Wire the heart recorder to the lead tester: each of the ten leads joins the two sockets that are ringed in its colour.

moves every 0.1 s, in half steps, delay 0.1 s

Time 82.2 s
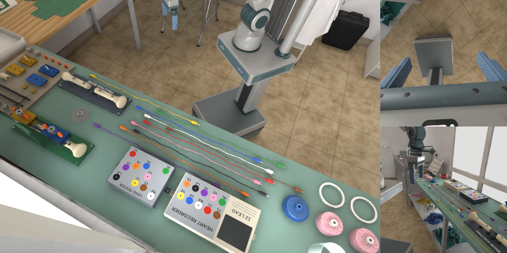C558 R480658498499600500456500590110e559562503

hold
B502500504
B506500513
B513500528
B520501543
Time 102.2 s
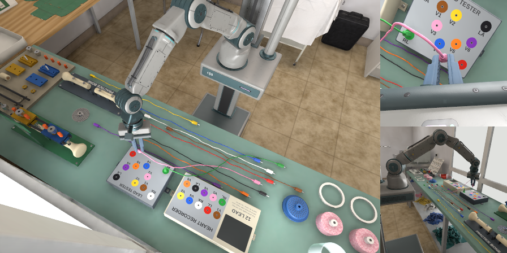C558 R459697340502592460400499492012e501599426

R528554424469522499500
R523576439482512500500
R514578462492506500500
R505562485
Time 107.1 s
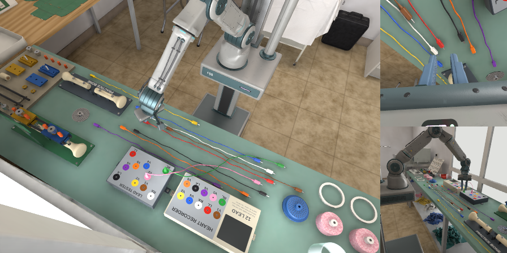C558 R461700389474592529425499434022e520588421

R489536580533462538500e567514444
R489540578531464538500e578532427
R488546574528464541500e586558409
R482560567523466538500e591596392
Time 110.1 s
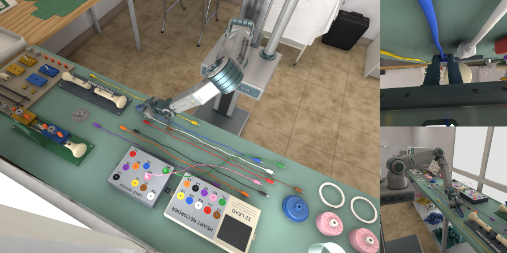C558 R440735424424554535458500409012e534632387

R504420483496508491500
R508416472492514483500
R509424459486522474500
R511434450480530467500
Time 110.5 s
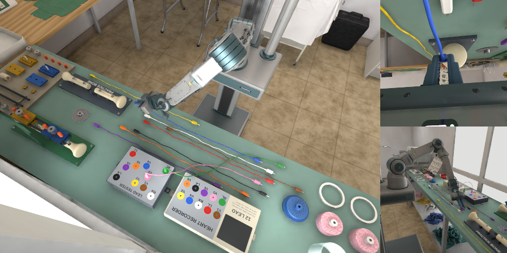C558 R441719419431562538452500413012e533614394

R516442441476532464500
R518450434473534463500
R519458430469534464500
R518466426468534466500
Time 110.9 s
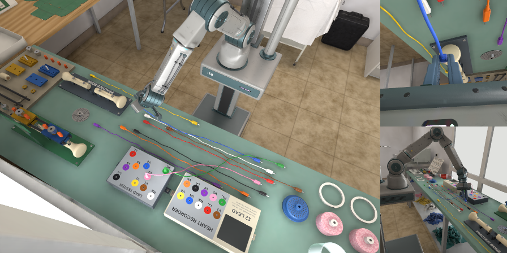C558 R445707407458583538432500426012e518593416

R518470424466534469500
R519474422465534471500
R520476422461534474500
R521480421460534476500
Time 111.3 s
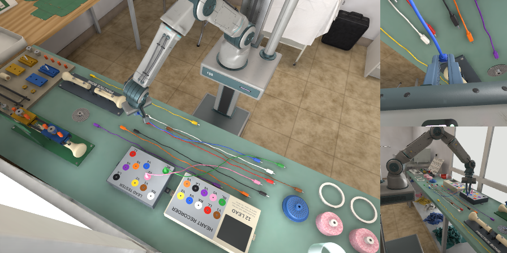C558 R448700391485596522417500445012e509591426

R521484420460534478500
R519488420459534480500
R519492420458534485500
R519494420458534487500
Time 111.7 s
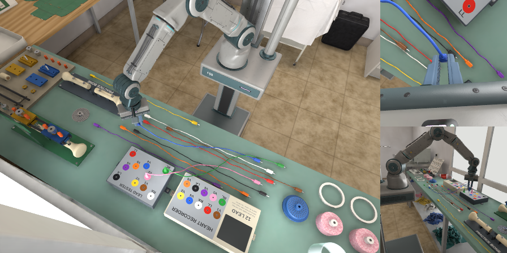C558 R453696372503599490405500469012e502592432

R521498418457534489500
R521504418455534492500
R522512413456532495500
R522524407458530497500
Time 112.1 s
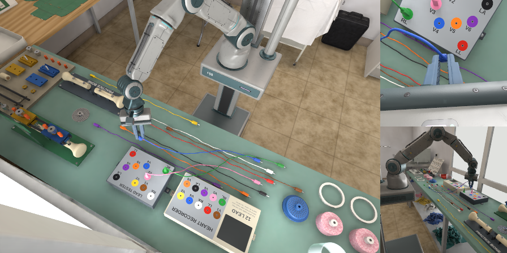C558 R457696356503593463400500490012e500593435

R520546414469522499500
R518570433484512500500
R513576456494506499500
R508566480
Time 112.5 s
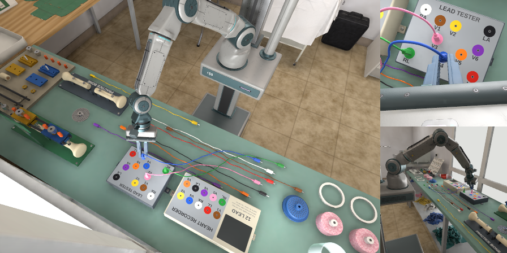C558 R460707340498584446400500503012e495600432

R502540498
R500516502
hold
hold
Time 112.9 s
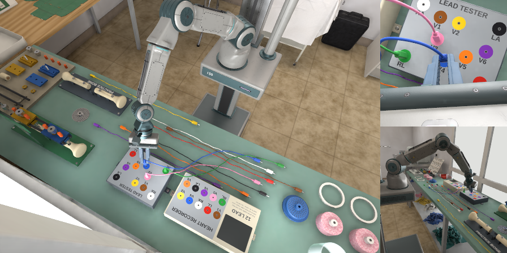C558 R461714339498584446400500504012e492607429

R500502500
R500508500
R500514500
R498516500
R498516502
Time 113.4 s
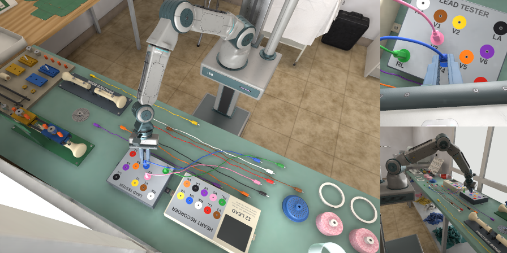C558 R461716339498584446400500504012e492608429

R500516502
R500516502
R500514500
hold
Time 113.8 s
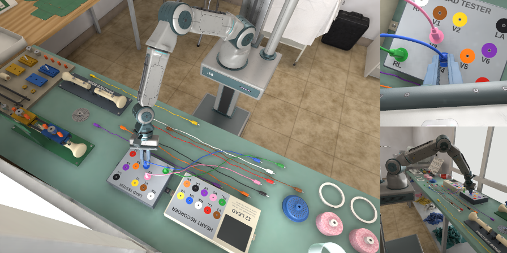C558 R461718339498584446400500504012e491610429

hold
R500514500
R500522500
R500528500
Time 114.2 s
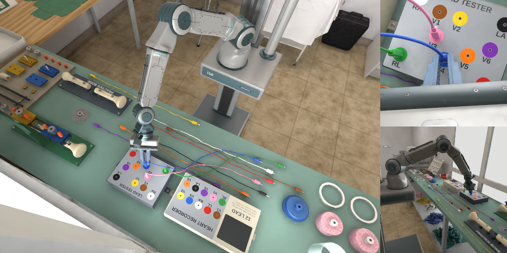C558 R461719339498584446400500504012e490610429

R500532500
hold
hold
R500510500
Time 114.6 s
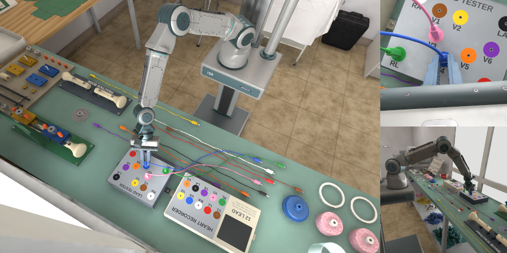C558 R461720339498583445400500504012e489612429

R500498500
R500496500
hold
hold
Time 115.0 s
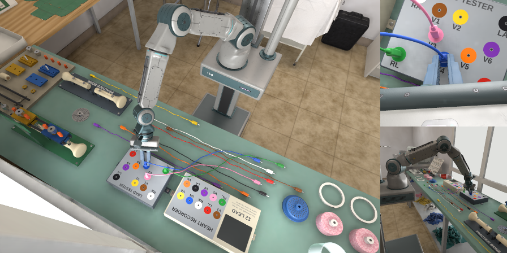C558 R461720339498584446400500504012e490611428

R498496500500500500510
hold
hold
hold
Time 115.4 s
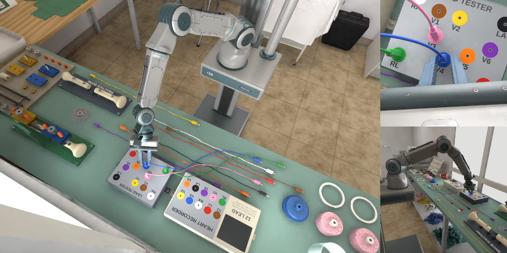C558 R461720339498584446400500504022e490611429

R502486508
R505460523
R505434548502498500500
R501420578508496500500
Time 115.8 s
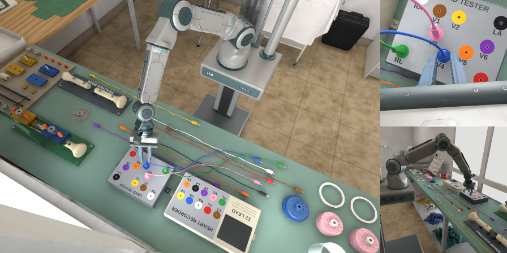C558 R461712344498584447400500504022e492604433

R494426600520490500500
R483442608535484500500
R476462606546480502500
R471476599552478503500
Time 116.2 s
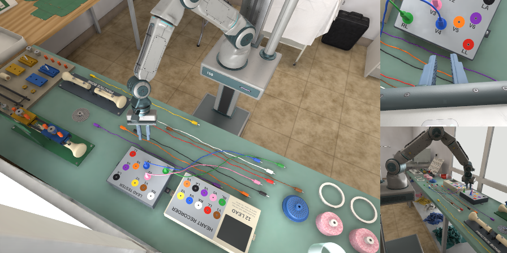C558 R458700365501594466400499494022e501590439

R466484594554476504500
R463488592553476509500
R459492593552474511500
R455494594552474513500
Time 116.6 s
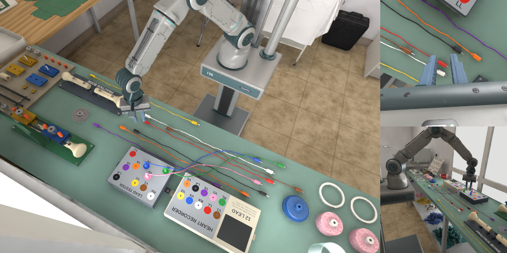C558 R451697385499600502403499476022e505589434

R450498597551472515500
R448502598547472516500
R446504600543472519500
R440506599542470521500
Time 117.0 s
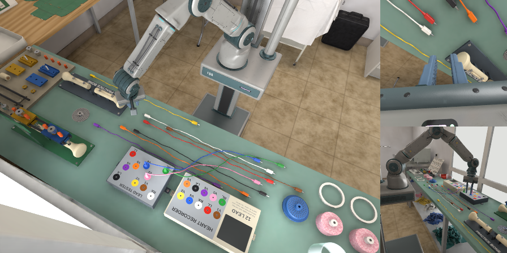C558 R441697405484593533409500458022e506591429

R436508600540468522500
R434512601536468523500
R430516602531468522500
R428518600530468522500
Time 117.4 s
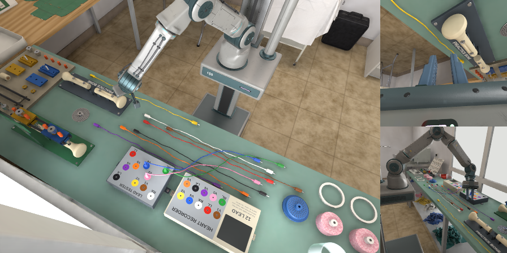C558 R427699427462578549421500439022e507593426

R424522599526466523500
R422526599521464522500
R430524583514470517500
R453518556508480510500
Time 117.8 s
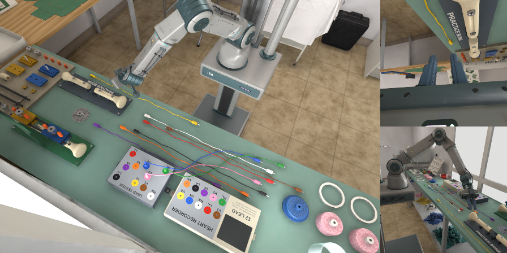C558 R413703445442565549436500424022e506598421

R468514532506486507500e502542463
R473512526503488505500
R473512526503488505500
R473510526503490505500
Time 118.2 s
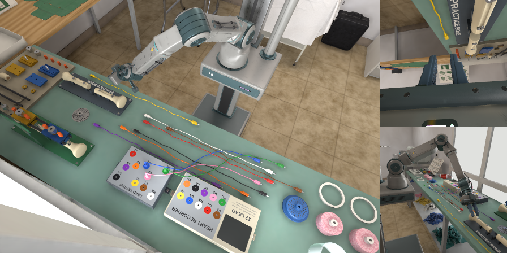C558 R405707453433560544444500417022e505610412

R475510526503490505500e499552469
R467518534503488503500e461514527
R453528545503484503500e424486582
R439532548501482506500
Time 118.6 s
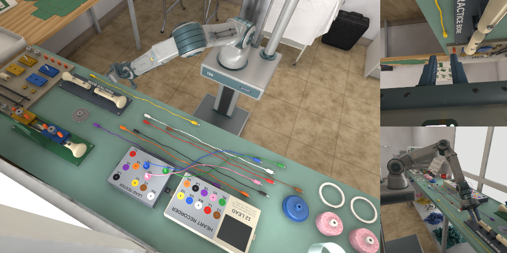C558 R398711461428557540452501412022e498615416

R432542546501482506500
R425558541501486504500
R430570536498490502500
R449568521
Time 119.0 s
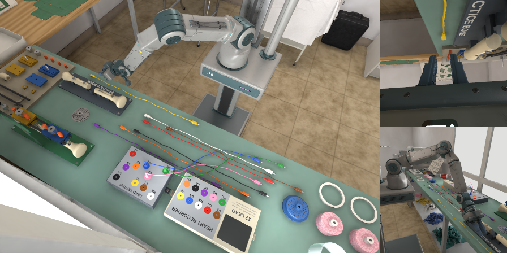C558 R385720469423555534460500408022e485619430

R473546508
R491522498500498500500
hold
hold
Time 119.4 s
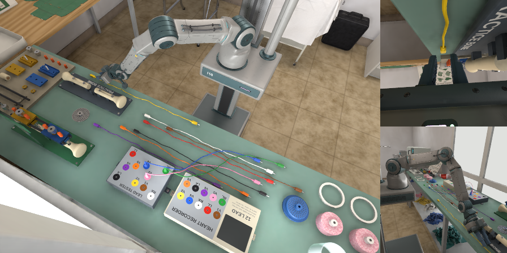C558 R380728471423554532461500408022e479629435

hold
R481502508502504500503
R463506518502508500500
R455510518500508500500e496556482
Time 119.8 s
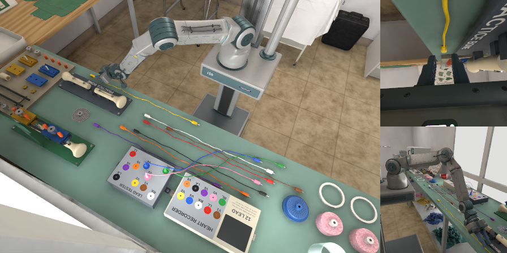C558 R378728472423554534460500409025e479630435

R457510518500508500500
R466516514
R474526510
R482524510
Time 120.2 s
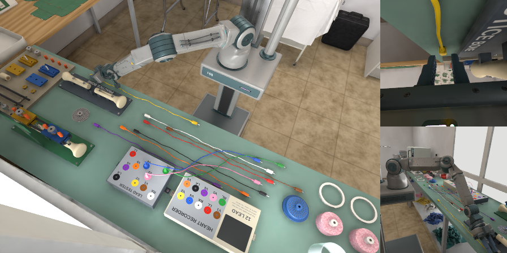C558 R369733476425555537456500410025e477645432

R488518509
R493510504
hold
hold
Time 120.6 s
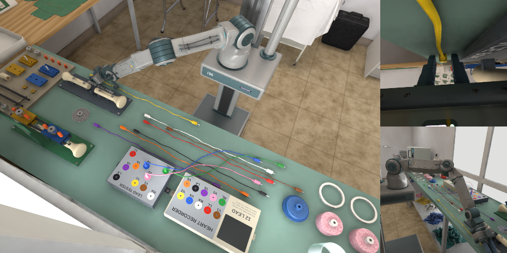C558 R367735477425554537456500410025e477649432

hold
R498504502500500500475
hold
hold
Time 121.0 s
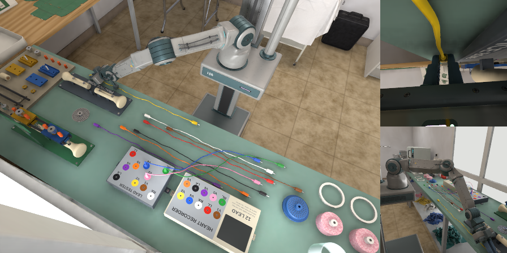C558 R367735476424554537456500410012e477649433

hold
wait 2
R504474499
R506442490
R519414465497502495500
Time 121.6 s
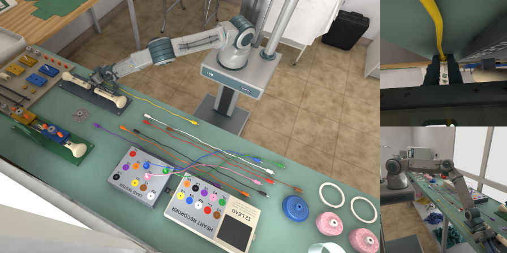C558 R367731477425554537456500410012e477644432

R536410439495506489500e570492392
R546418412492510483500e592532369
R555430396489514480500e588538388
R558446393484518475500e567520426
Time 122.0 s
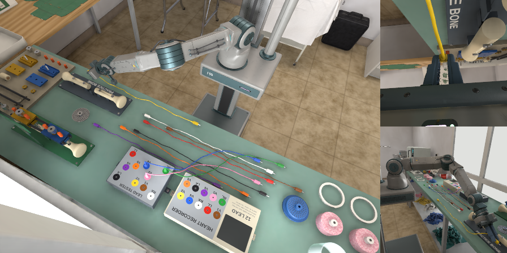C558 R373716466430561537453500412012e488643416

R559458395481522471500e547500455
R558466391481522469500e529482475
R560470390479520468500e520470487
R560474390477520468500
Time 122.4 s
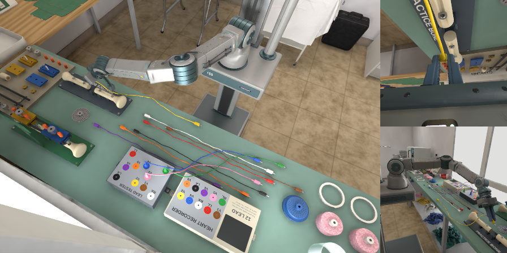C558 R387706440451580536440500420012e501641403

R560476390475522471500
R559480389473522471500
R561482388473520471500
R561482388472520474500
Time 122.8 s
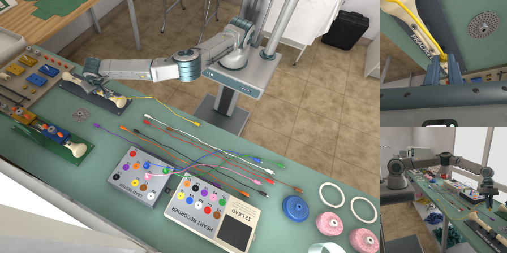C558 R399701417474593526429500430012e502636404

R561486386470520474500
R561488386470520474500
R561490388470520476500
R561492386469522478500
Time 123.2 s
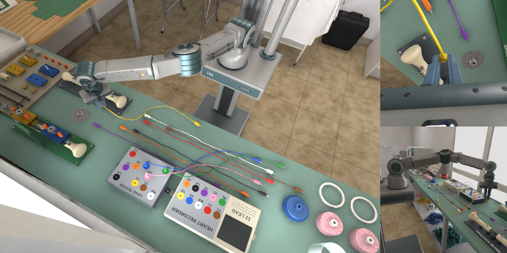C558 R410698396492599511421500439012e501633405

R562494384467522479500
R561496386465520479500
R561496386465520481500
R561500386466520483500
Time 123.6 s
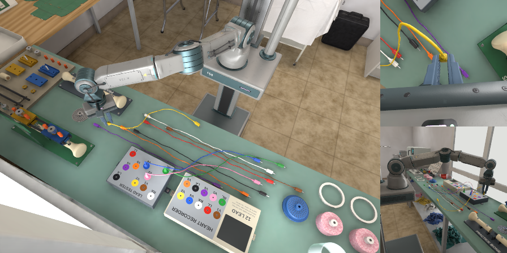C558 R423696373507599487412500452012e503630404

R559504387466520485500
R559508388466518487500
R561510386469518489500
R563520386475514491500
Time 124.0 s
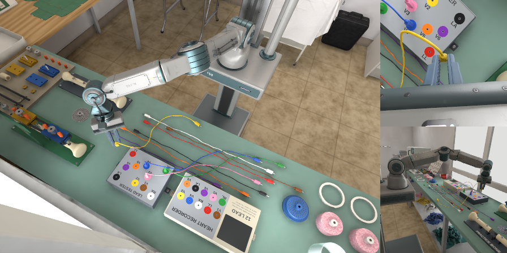C558 R437697346514590460406500466012e510628400

R559532388480510494500
R551550405
R539562426494504499500
R523564458
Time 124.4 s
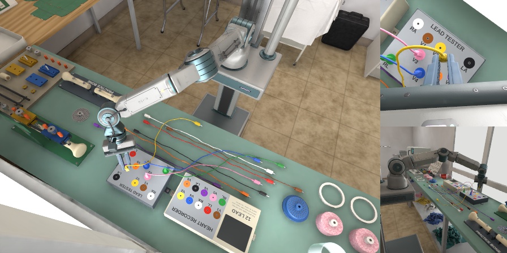C558 R449705324515585449404500472012e515635395

R509552484
R502528498
hold
hold
